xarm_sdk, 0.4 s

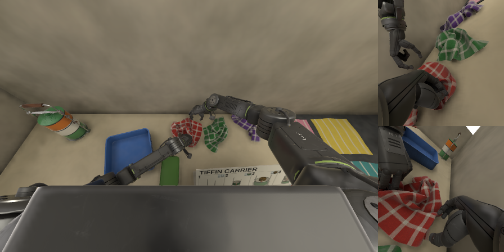R 560 -47 862, 0 0 -100, 24 97 0, 40, tips 12 13 104, 20 66 105, 5 66 105, -8 34 55, -18 32 50. L 405 7 811, 0 -1 -100, -87 50 -1, 0, tips 15 -46 99, 20 -45 104, 5 -45 103, -9 -36 47, -18 -35 43. Base. Head 0 60. Camera 120 0 1530, 50 0 -87, 0 -100 0
right.set_servo_cartesian([560.2, -47.4, 861.6, -180.0, -0.1, 166.3])
right.set_gripper_position(423)
right.move_thumb(12.5, 13.0, 104.2)
right.move_index(19.8, 65.7, 105.1)
right.move_middle(5.4, 65.7, 105.0)
right.move_ring(-8.4, 33.6, 55.2)
right.move_little(-17.5, 32.5, 50.2)
left.set_servo_cartesian([405.2, 6.6, 810.8, -179.7, -0.2, -119.8])
left.set_gripper_position(0)
left.move_thumb(14.6, -45.9, 99.0)
left.move_index(20.0, -45.3, 103.7)
left.move_middle(4.5, -44.9, 103.2)
left.move_ring(-8.6, -35.8, 47.4)
left.move_little(-18.3, -35.2, 42.9)
base.move(0.0, 0.0, 0.0)
head.move(0.0, 59.9)

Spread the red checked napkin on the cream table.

right.set_servo_cartesian([560.4, -47.5, 861.4, -179.9, -0.2, 166.3])
right.set_gripper_position(425)
right.move_thumb(12.6, 12.6, 104.3)
right.move_index(19.8, 65.9, 105.1)
right.move_middle(5.4, 65.7, 104.9)
right.move_ring(-8.5, 33.6, 55.1)
right.move_little(-17.2, 32.4, 50.2)
left.set_servo_cartesian([404.9, 7.4, 815.5, -179.9, 0.0, -119.9])
left.move_thumb(18.6, -71.6, 78.9)
left.move_index(16.1, -27.2, 94.5)
left.move_middle(3.6, -27.8, 93.1)
left.move_ring(-8.7, -35.9, 47.3)
left.move_little(-18.0, -35.2, 43.2)
base.move(0.0, 0.1, 0.0)
head.move(0.1, 59.9)
